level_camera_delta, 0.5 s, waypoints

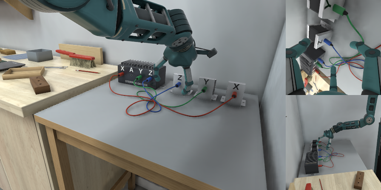R 114 188 601, 2 86 50, -57 42 -71, 111, tips 0 -75 152, 50 29 153, -50 29 154. Base. Camera 271, 1 39 92, 100 -1 0

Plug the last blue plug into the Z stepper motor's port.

R462438447500500500504t500509501i506503499m494503499 B500500500
